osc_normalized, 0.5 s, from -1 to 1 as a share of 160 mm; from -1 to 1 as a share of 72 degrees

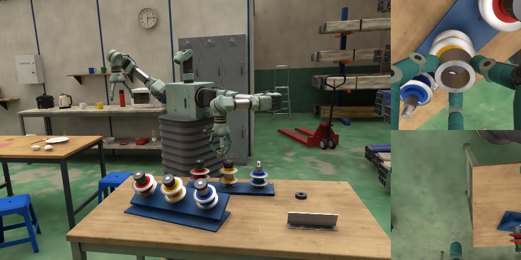R 373 -256 463, 0 0 -100, 0 100 0, 142, tips 0 -82 147, 71 41 147, -71 41 147. L 242 447 208, 0 -1 -100, 30 -95 1, 39, tips 0 27 146, 24 -14 146, -24 -14 146. Base. Camera 1341 1415 647, -68 -70 -21, -71 70 -5

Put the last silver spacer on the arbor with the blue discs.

[0.000, 0.000, 0.000, 0.000, 0.000, 0.000, -1.00, 0.000, 0.000, 0.000, 0.000, 0.000, 0.000, 0.000, 0.000, 0.000, -0.528, 0.609, 0.018, 0.000, 0.000, 0.000, 0.66, 0.000, 0.000, 0.000, 0.007, 0.006, 0.000, 0.002, -0.012, 0.005, 0.000, 0.000, 0.000]
